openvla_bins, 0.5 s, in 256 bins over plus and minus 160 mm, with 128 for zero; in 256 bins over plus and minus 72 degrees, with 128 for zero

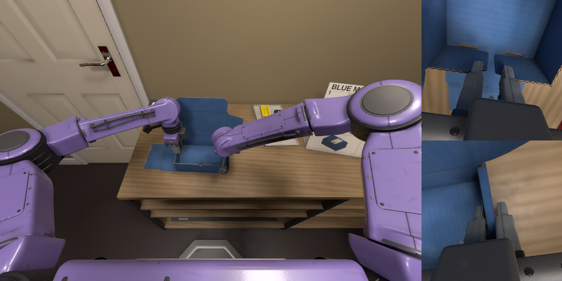R 75 42 692, 14 18 97, 99 -3 -14, 14. L -141 32 673, 0 63 78, -7 78 -62, 23. Base. Head 0 52. Camera 624, 0 -62 -79

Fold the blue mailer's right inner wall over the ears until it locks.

129 140 148 136 123 130 36 128 128 128 128 128 128 64 128 128 128 128 128
